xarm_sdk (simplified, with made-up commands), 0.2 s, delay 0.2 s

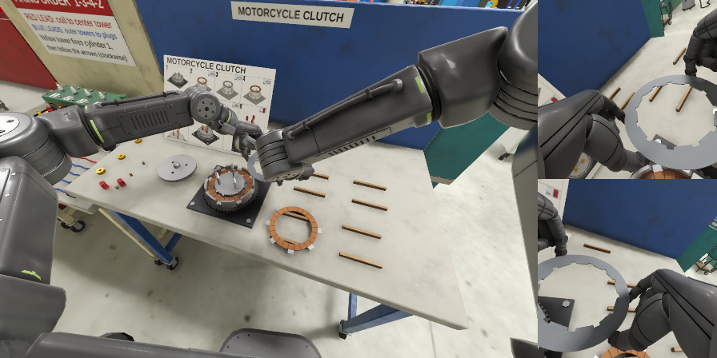R 488 -3 122, 17 19 -97, 76 -65 0, 28, tips 12 11 104, 13 67 105, 5 37 62, -8 34 55, -18 33 50. L 568 93 121, -16 -20 -97, -76 65 -1, 28, tips 12 -11 104, 12 -67 105, 5 -36 62, -8 -34 56, -18 -33 50. Base. Camera 133 10 509, 66 7 -75, 10 -99 0
right.set_servo_cartesian([488.1, -3.0, 122.2, 179.9, -14.5, 49.2])
right.set_gripper_position(292)
right.move_thumb(11.7, 11.5, 104.3)
right.move_index(13.3, 66.9, 105.2)
right.move_middle(5.3, 36.6, 62.0)
right.move_ring(-8.3, 33.8, 55.4)
right.move_little(-18.0, 32.9, 50.1)
left.set_servo_cartesian([567.8, 93.2, 121.3, -179.4, -14.9, -130.7])
left.set_gripper_position(292)
left.move_thumb(12.3, -11.4, 104.4)
left.move_index(12.4, -67.1, 105.3)
left.move_middle(5.2, -36.3, 62.2)
left.move_ring(-8.1, -34.1, 55.7)
left.move_little(-18.3, -33.0, 49.5)
base.move(0.0, 0.0, 0.0)

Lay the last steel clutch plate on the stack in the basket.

right.set_servo_cartesian([475.0, 88.3, 127.7, 180.4, -14.8, 50.7])
right.set_gripper_position(133)
right.move_thumb(16.7, 14.6, 105.3)
right.move_index(13.3, 64.0, 106.2)
right.move_middle(4.5, 36.6, 62.2)
right.move_ring(-7.5, 33.8, 55.3)
right.move_little(-17.7, 32.2, 50.2)
left.set_servo_cartesian([551.1, 184.4, 126.0, -179.9, -14.9, -129.2])
left.set_gripper_position(260)
left.move_thumb(15.3, -13.4, 104.4)
left.move_index(13.4, -64.1, 105.3)
left.move_middle(5.2, -36.4, 61.9)
left.move_ring(-8.1, -34.1, 54.9)
left.move_little(-18.1, -33.0, 49.6)
base.move(0.0, 0.2, 0.0)
